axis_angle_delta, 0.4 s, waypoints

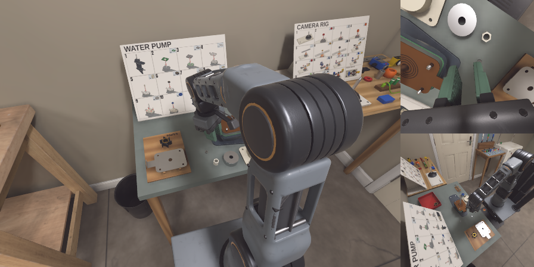R 420 -3 102, -13 -19 -97, -65 76 -7, 22. Base. Head -14 49. Camera 16 147 590, 64 -16 -75, -25 -97 0

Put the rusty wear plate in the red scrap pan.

position: 3.1 -1.0 2.8; rotation: 0.36 -0.61 -0.70 34.6
